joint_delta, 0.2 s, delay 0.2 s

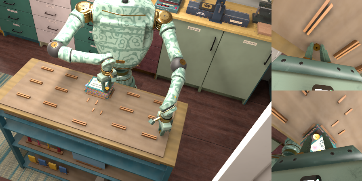R joints 79 25 -92 115 107 -107 79, 368 -61 90, 0 0 -100, 71 -70 0, 37. L joints 71 24 -68 44 96 -97 -28, 608 282 21, 0 0 -100, -97 -26 0, 23. Torso joints 358. Base. Camera 1417 66 1166, -70 3 -72, -5 99 10

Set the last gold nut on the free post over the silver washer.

R535569533477557488408500 L509523503556521460546494 B500500500
